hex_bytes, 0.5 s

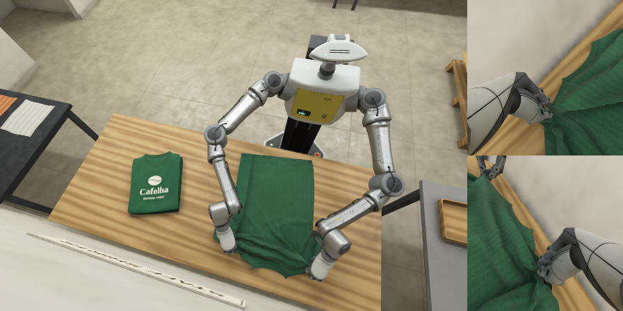R -76 1172 119, 1 100 -9, 27 -9 -96, 0, tips 17 38 134, 25 52 135, 6 51 136, -11 52 131. L 276 1172 23, 0 100 0, 51 0 86, 0, tips 17 -42 135, 26 -57 136, 6 -56 137, -12 -52 132. Base. Camera 1220, -5 89 46, 100 6 0

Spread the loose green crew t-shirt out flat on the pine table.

6A287E8066F47A89CCFFF80280C802800800800800800800800800800800800800800800800FFF800800800800800800800800800800800800800800800
